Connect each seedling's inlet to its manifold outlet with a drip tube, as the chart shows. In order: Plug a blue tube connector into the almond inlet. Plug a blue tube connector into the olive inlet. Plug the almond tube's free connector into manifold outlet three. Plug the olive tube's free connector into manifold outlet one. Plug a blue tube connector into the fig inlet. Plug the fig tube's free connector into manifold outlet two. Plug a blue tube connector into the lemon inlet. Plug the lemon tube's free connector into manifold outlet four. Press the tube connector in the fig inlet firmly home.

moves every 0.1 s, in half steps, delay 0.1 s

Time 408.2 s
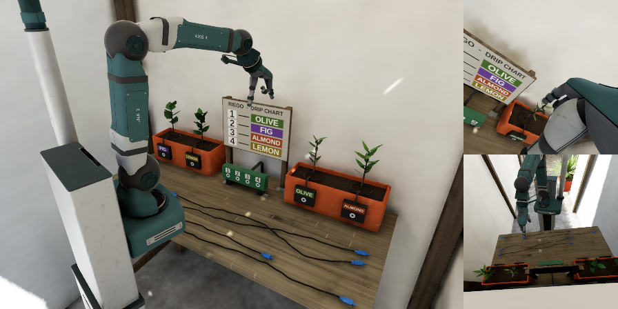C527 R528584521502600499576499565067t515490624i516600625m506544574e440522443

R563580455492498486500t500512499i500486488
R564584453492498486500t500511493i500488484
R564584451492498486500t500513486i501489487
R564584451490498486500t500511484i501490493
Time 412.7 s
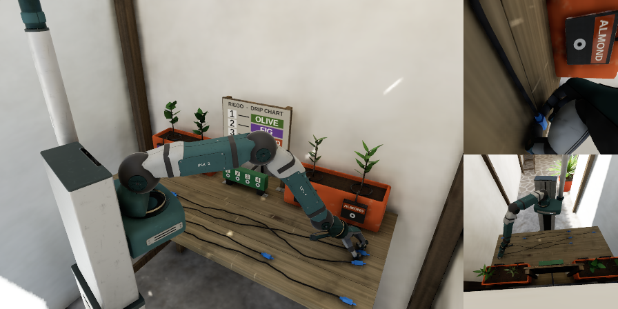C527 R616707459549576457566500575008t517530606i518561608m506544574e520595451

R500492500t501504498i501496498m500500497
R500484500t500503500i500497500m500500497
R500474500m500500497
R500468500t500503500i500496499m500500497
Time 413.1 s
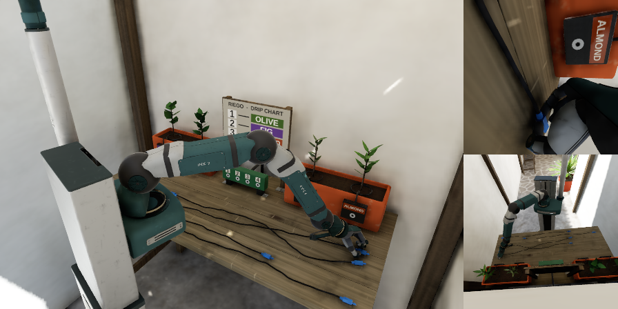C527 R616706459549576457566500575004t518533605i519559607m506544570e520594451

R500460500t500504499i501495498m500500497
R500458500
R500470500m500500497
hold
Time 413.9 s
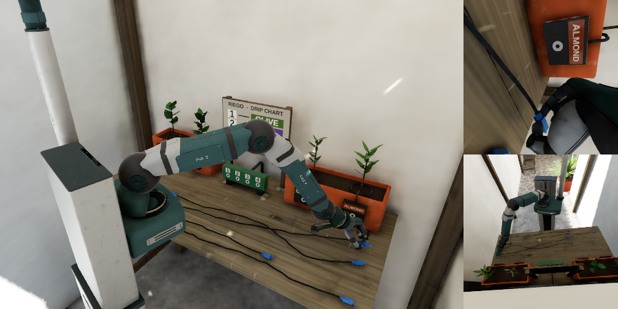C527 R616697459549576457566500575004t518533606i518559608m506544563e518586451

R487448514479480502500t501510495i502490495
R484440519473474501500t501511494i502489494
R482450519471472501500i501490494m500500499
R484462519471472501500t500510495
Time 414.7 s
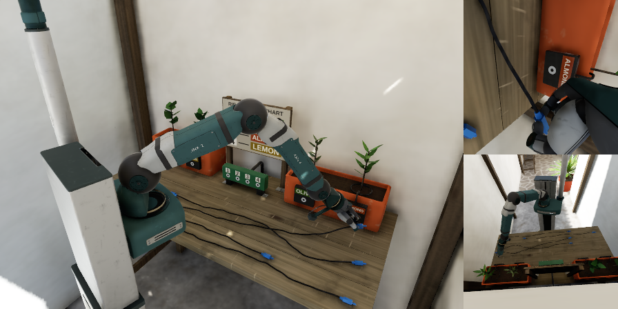C527 R610681466564560452538530588003t518534606i518558608m506545563e512571455

R483498517473472501500
R482502519473472501500
R482502519473470501500
R483502517474470499500
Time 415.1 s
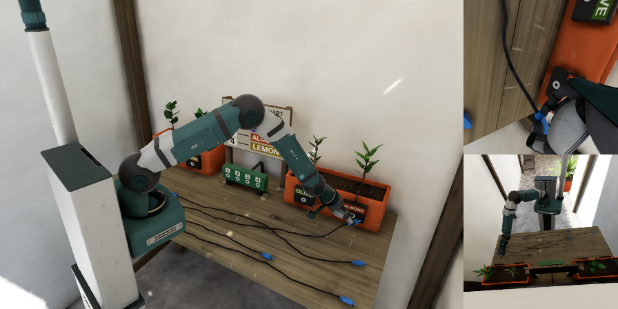C527 R607681470573551455520547586003t518534606i518558608m506545563e511569457

R485500518474470499500
R485502518474470499500
R483502517474470499500
R483502515476470500500
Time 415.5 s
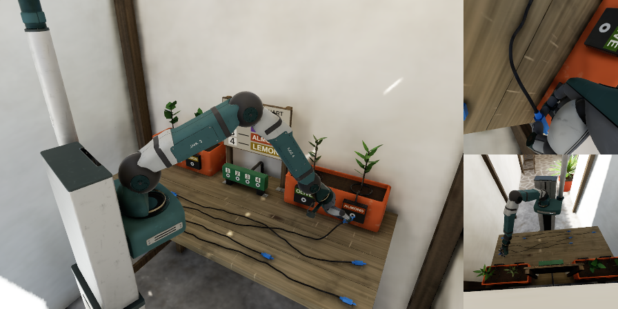C527 R604681474583543463502563578003t518534606i518558608m506545563e509568459

R483500517476470500500
R483502517476470500500
R485502518476470500500
R485500516476470500500
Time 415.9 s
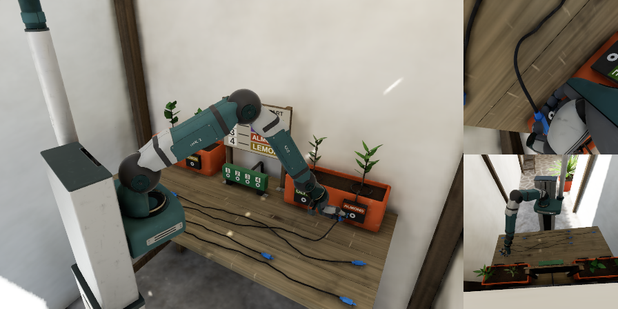C527 R601681477589537473489574566003t518534606i518558608m506545563e509567460

R485500516476468500500
R485502518476468498500
R488506520476468498500
R496514532478468498500
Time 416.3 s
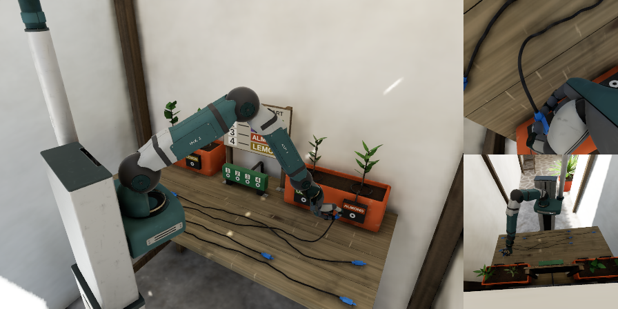C527 R598681481594533487477585548003t518534606i518558608m506545563e508566462

R505526542480470498500
R516534546486478499500
R521534542494486501500
R515522527
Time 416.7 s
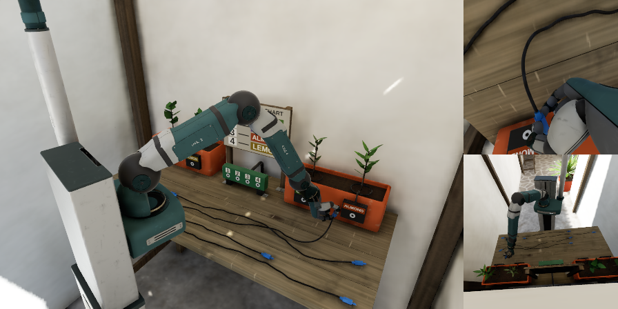C527 R600686490595531503469590530003t518534606i518558608m506545563e510573466

hold
hold
hold
R516506493497500504500
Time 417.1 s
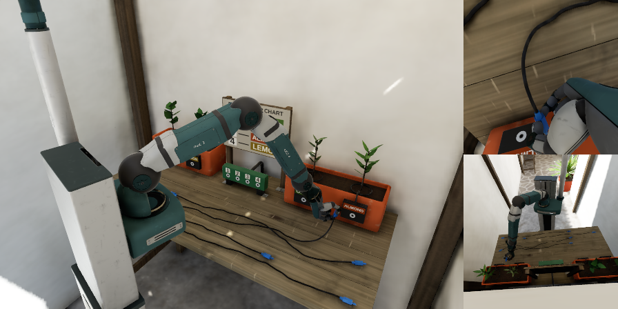C527 R601688493595531504469590529003t518534606i518558608m506545563e510575467

R534514482495502507500
R549520474494502511500
R553522475494502513500
R545516490494502511500
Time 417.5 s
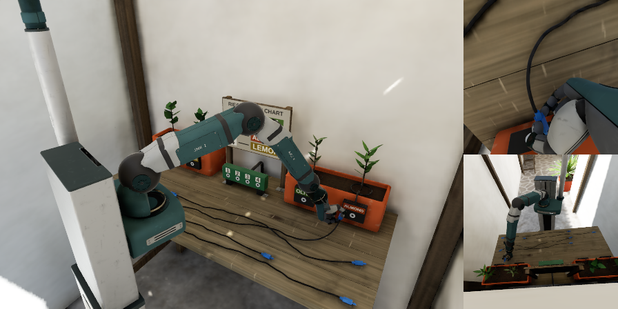C527 R607691490593536502465590527003t518534606i518558608m506545563e513580465

R534510502
R519504506500500502500
hold
hold
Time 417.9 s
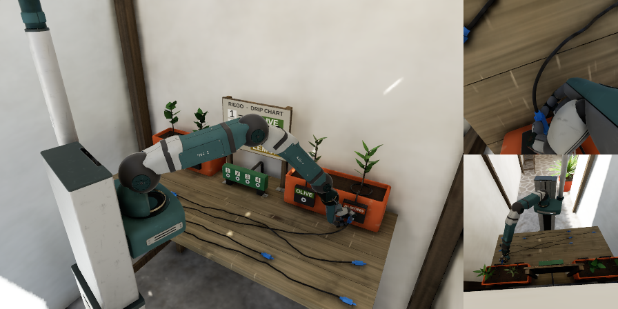C527 R614694489591541501460588525003t518534606i518558608m506545563e515587465

hold
hold
hold
hold
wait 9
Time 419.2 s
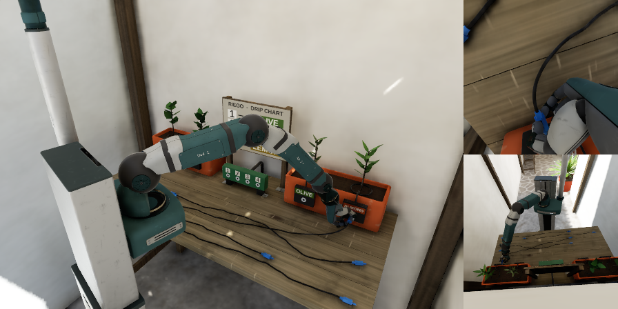C527 R614694489591541501460588525003t518534606i518558608m506545563e515587465

R500498502
R501498504
hold
R502500502
R504500503
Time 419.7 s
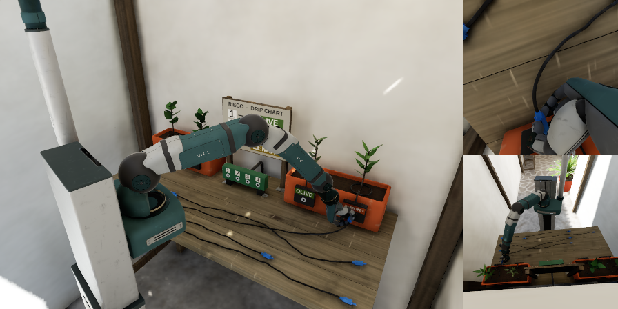C527 R615693489591541501460588525003t518534606i518558608m506545563e515588465

R503500505
hold
R501500504
R503500505
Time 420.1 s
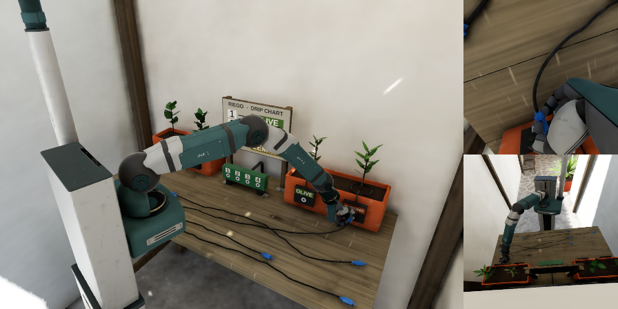C527 R615693490591541501460588525003t518534606i518559608m506545563e515588465

R505500507500498500500t499508497i502489493
Rt500510496i503487492
R503498505t500513494i503485490
R504498503500500500500t500515493i504484489
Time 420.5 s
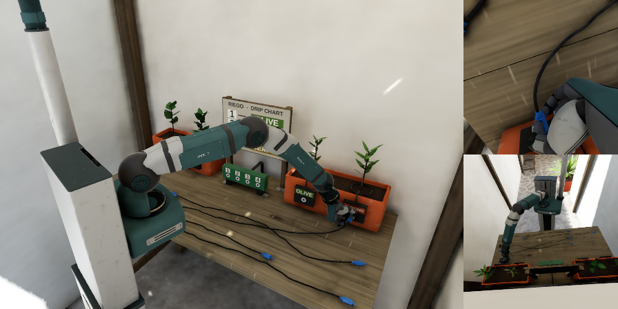C527 R615694491591541502460588524003t518534606i518558608m506545563e515589466

Rt500517491i504482487
Rt501519490i504480486
Rt501520489i505480485
R502498502500498500500
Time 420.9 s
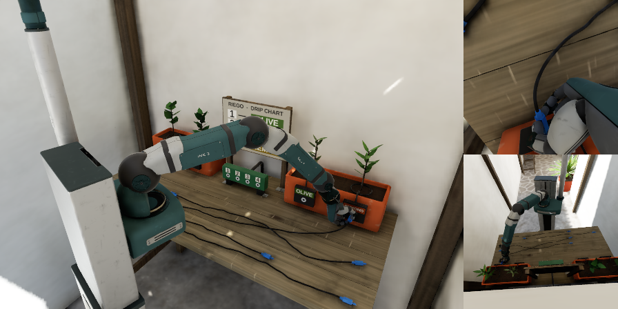C527 R615694491591541502460588524003t519534606i518558608m506545563e515589466

R504496503496494497500
R507496505496492497500
R510496510
R510496512
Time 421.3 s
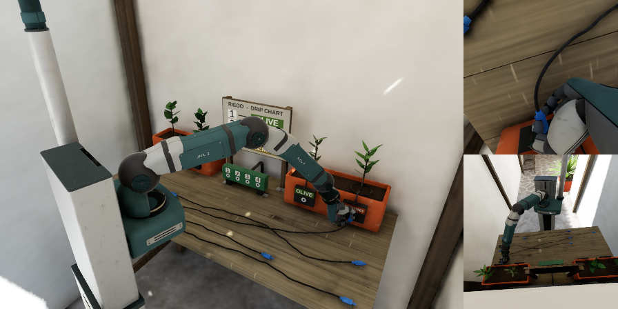C527 R616694491591540504460589521002t519534606i518558608m506545563e515590466

R510494512
R512492514
R512492514
R510490514
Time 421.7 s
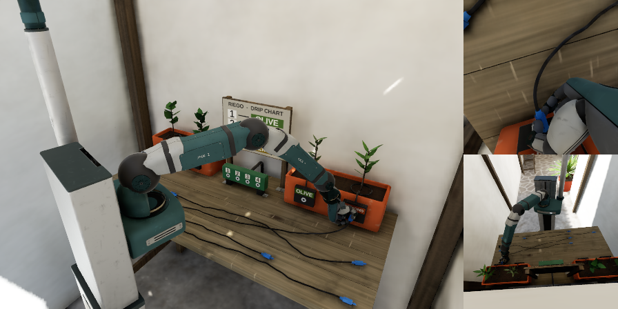C527 R617694492591541504459589521002t520535605i518559608m506545563e515591466

R506494511
R506494511
R508496510
hold
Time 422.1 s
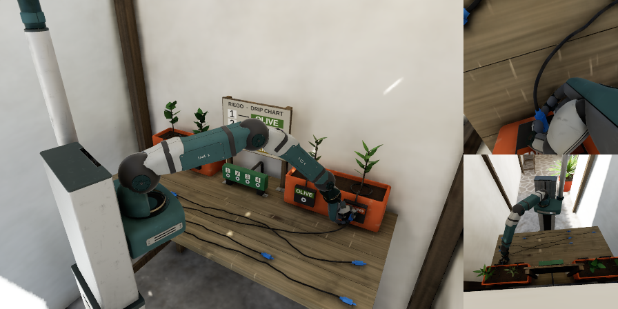C527 R617694493591541504459589521002t520535605i518559608m506545563e516591466

R511496508
R509494508
R505494505
R502496502
R500496500t499518490i505479484
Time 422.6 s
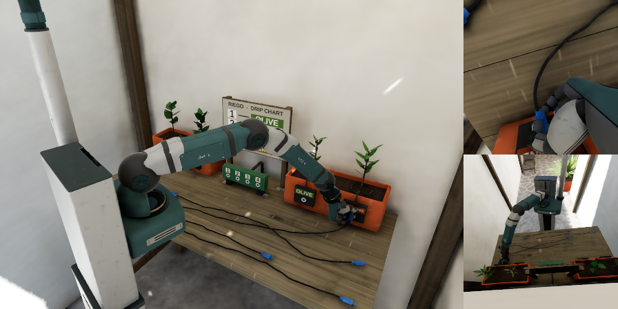C527 R617694493591541504459589521002t519535606i518559608m506545563e515591466

R498496498
hold
hold
R500498500t500516491i504481486
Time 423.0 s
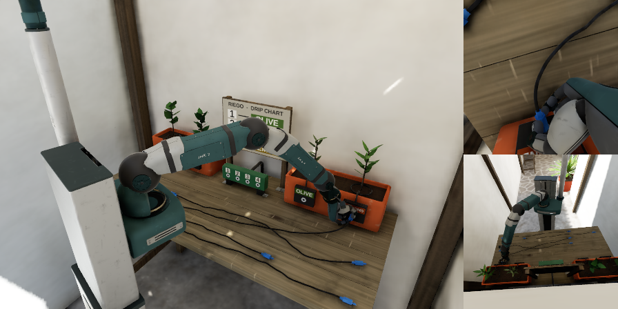C527 R617693492591540504460589521002t519535606i518559608m506545563e515590466

Rt500507497i502491495
Rt500499500i500501500
Rt500497501i499503500
Rt500495501i499505500
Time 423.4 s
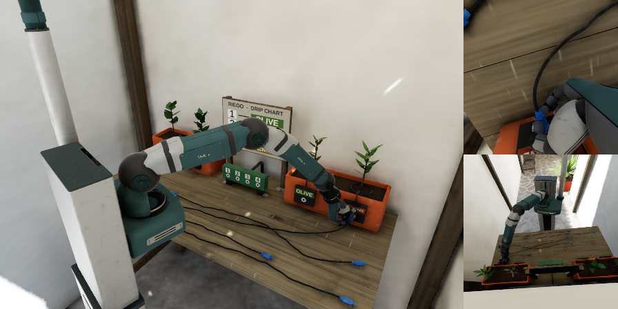C527 R617693492592540504460589521005t519533606i518561608m506545563e515590466

Rt499491501i498509499m500499504
Ri499509499m500499506
Rt499496500i499505500
R496498501t499497499i500503500m500500506
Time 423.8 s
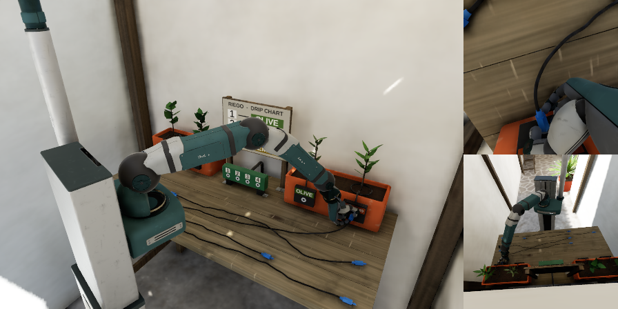C527 R617693492592540504460589521017t518525607i517570607m506544568e515590466

R472486497500498500500i500501500m500500506
R443468492
R432448473502504500500t500499500m500500503
R439436454504512501500
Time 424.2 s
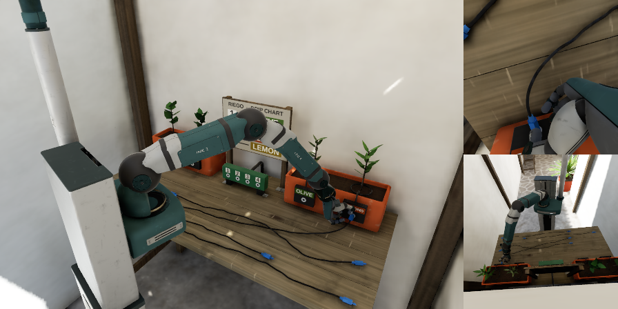C527 R609689491592540505460589521019t517523606i517571608m506544573e514583466

R462450452510520500500
R484474463516528499500
R499494473521534498500
R502500478523534498500
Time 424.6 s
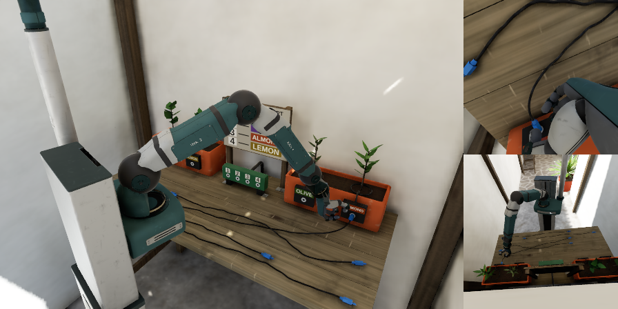C527 R603681482592539492467586538019t517523606i517571607m506544574e509568462

R502500480523534496500
R504500480525534496500
R504502480525534498500
R504502480525532498500
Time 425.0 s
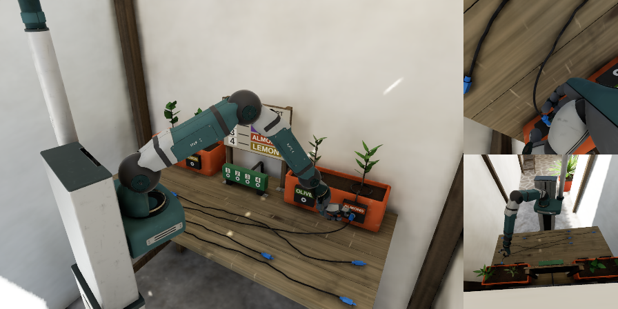C527 R603681478589539478478580556019t517523606i517571607m506544574e509568461

R503500482525532496500
R503500482525530496500
R503500482525530496500
R504502480525530498500
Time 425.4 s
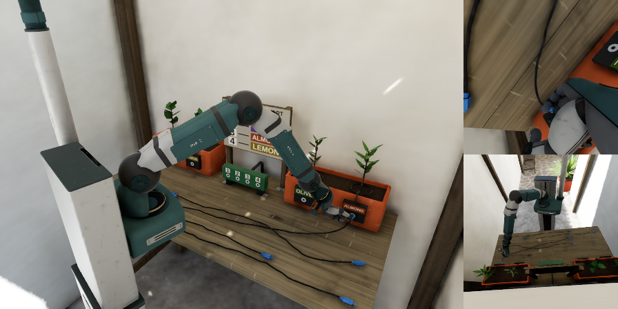C527 R604681473583543465497567574019t517523606i517571607m506544574e510568458

R504500480527530497500
R504500480527530497500
R505500483527530497500
R506500481527530497500
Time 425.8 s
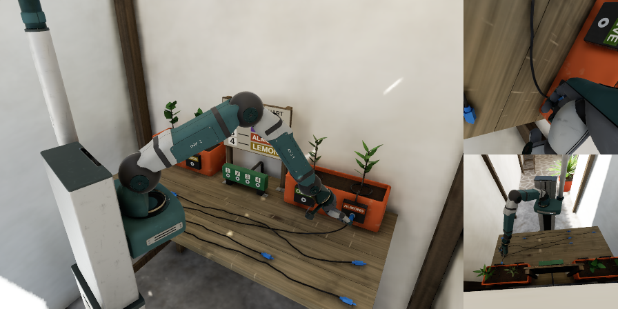C527 R604681469576549457513554583019t517523606i517571607m506544574e510568457

R504500480527530497500
R504500478527530497500
R504500478529528497500
R504504478529528495500
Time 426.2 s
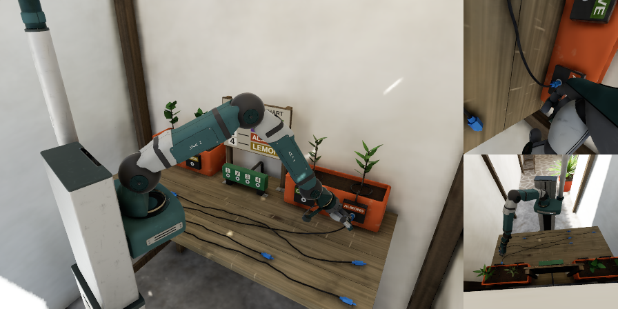C527 R605682465567556452532536588019t517523606i517571607m506544574e511568455

R505510474527528495500
R506516467527528495500
R508532457527528497500
R508550447525528496500
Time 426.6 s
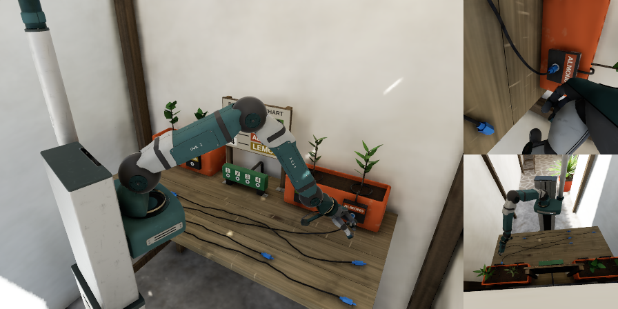C527 R606686458558565451553515584019t517523606i517571607m506544574e513572451

R506562444517522497500
R505562450507514497500
R504542468502506498500
R501518486
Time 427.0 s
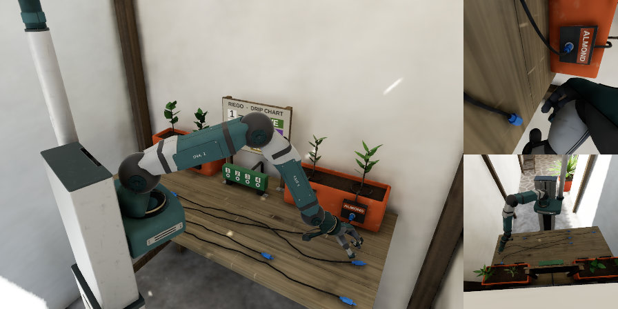C527 R607697448553568450562508578019t517523606i517571607m506544574e516579447

R498502498500500500500
hold
R502500500
R507516495
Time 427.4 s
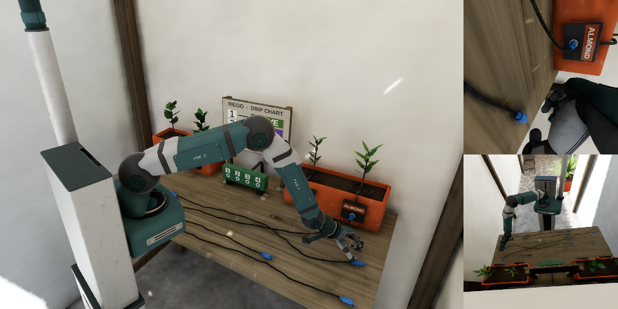C527 R607698448553568450563508578019t517523606i517571607m506544574e517582446

R512538492498500500500
R512548492
R505544497
R500526500
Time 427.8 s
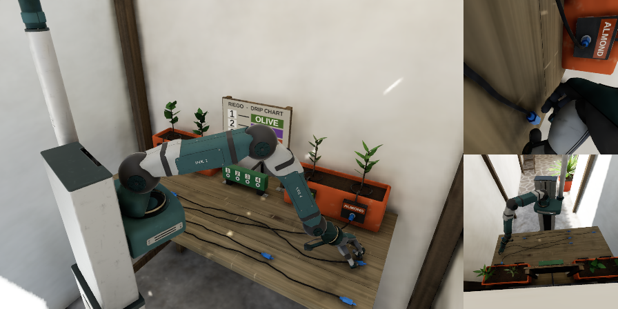C527 R609705446553568449563509577019t517523606i517571607m506544574e519588446

hold
hold
Rt500503500i500497500
Rt500505501i500496501
Rt500505500
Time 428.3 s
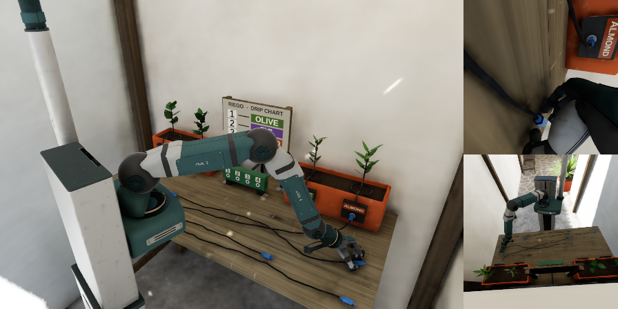C527 R609707446554567449563508577019t517523606i517570607m506544574e519590446

Ri500495500
Ri500495500
Rt501501500i501495500
Rt500497500i501495500
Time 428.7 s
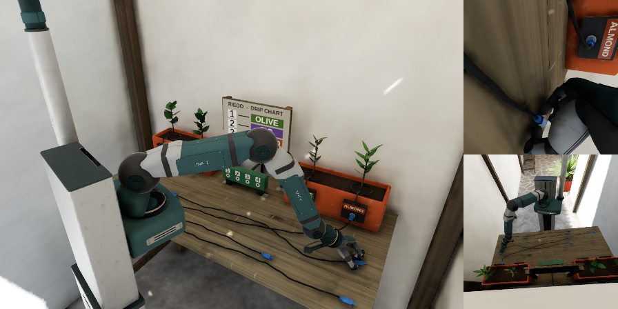C527 R609707447554567449563508577012t517528606i517566608m506544574e519590446

Ri501495500
Ri500495500
Ri501495500
Ri501495500
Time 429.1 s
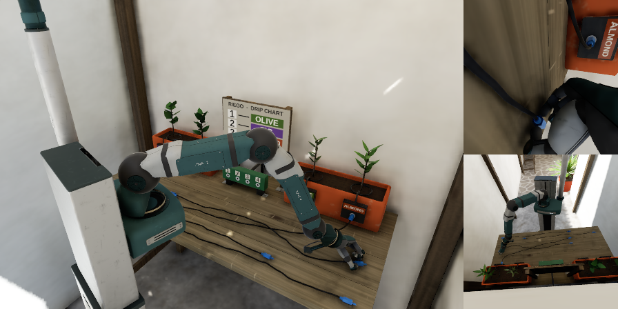C527 R609707447554567449563508577012t517526606i518561608m506544574e519590446

Ri501495500
Ri500495500
Ri500495500
Ri500499500
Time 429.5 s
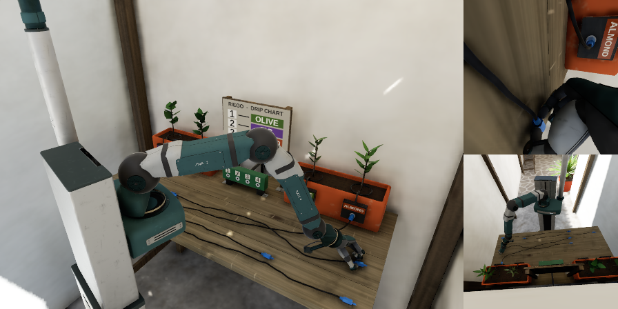C527 R609707447554567449563508577010t517525606i519557608m506544574e519590446

Rt500504499i500498498
Rt500508498i501495496m500500497
Rt501511497i502491495
Rt501508497m500500497
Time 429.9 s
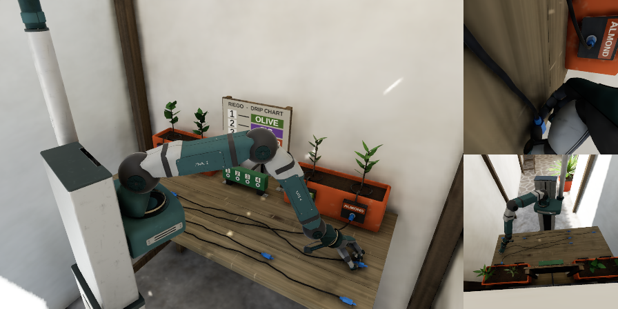C527 R609707446554567449563508577007t517528606i519555607m506544573e519590446

R500498500t501508496i502489495m500500497
R500492500t500507496m500500497
R500480500m500500497
R500468498t499503496i502490494m500500497
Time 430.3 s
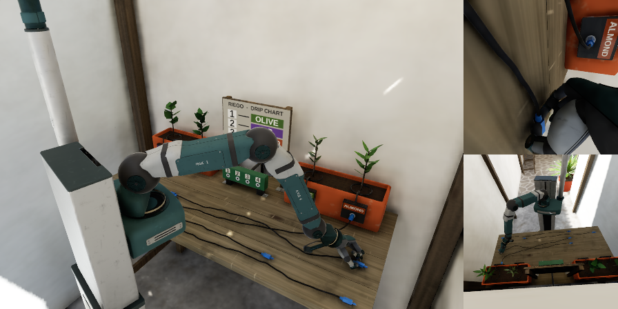C527 R609706447553568449563509577004t519531607i518557609m506544569e519589446

R500460498t498500497i501493496m500500497
R500456500m500500497
R500468500i501493496m500500497
R500484500
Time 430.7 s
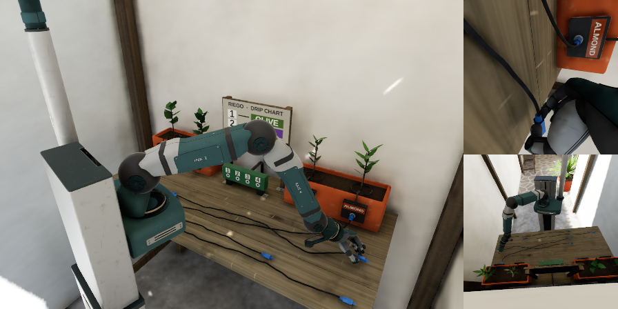C527 R609697447554567449563509577005t518530606i519556608m507544565e517582446

hold
Rt499502499m500501499
R498498500t499503499
R487478514493492503500t500506497i502491495m500501500
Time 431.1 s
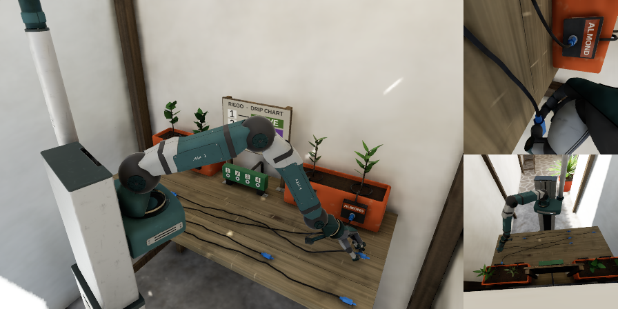C527 R609697447553568449563509577006t518529606i519556608m507544564e517582446

R472454529483482503500t500508496i503489494
R461442544477474504500t500508495i503488492
R456448549475472504500i502487492m500500499
R456460549475470504500t499510494i502485490
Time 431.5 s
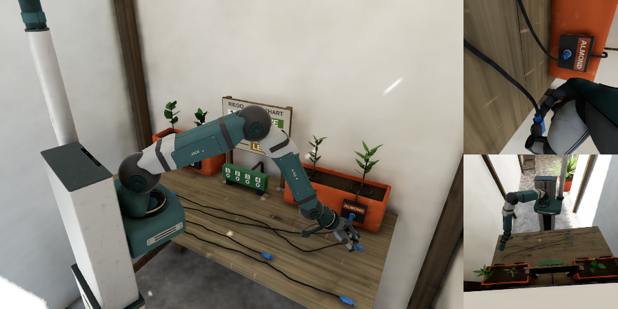C527 R604689452558564449554517582005t518531607i520556609m507545563e514573448

R456470549475470504500t499512492i504483488
R456480549475470504500i504482487
R456486549475470504500t499510493i503484489
R457494547475468504500t499506495i503487492
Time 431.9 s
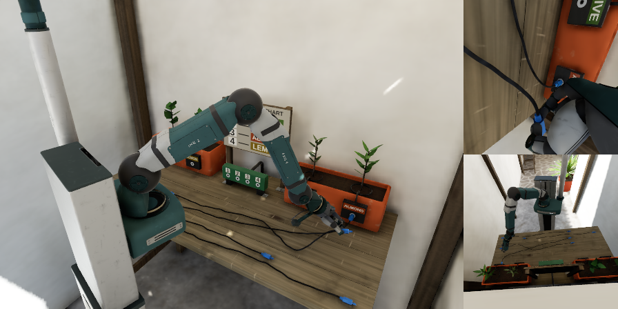C527 R595682462567556452535533588004t518531608i519556609m507545563e508564454

R456498549477468504500
R456500549477468502500
R457502547478468500500
R457502547478468500500
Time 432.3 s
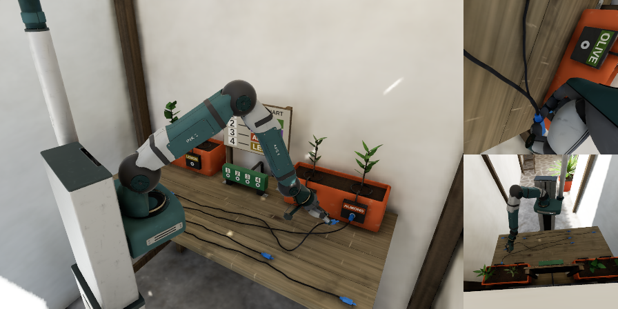C527 R586681473578549461512551585004t519531608i518556609m507545562e504560460

R457502547478468500500
R459500547478468500500
R459500547478468500500
R459500545480468500500
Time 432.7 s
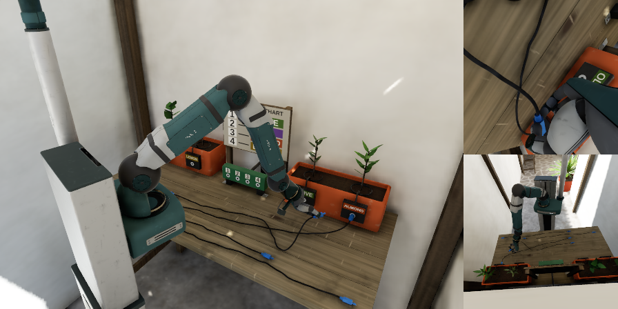C527 R578681482585544471495562578004t519531608i518556609m507545562e502558464

R457502545480466500500t498507494i503486491
R457502545480466498500t498508494
R459500545480466498500t498507494
R459500545480466498500
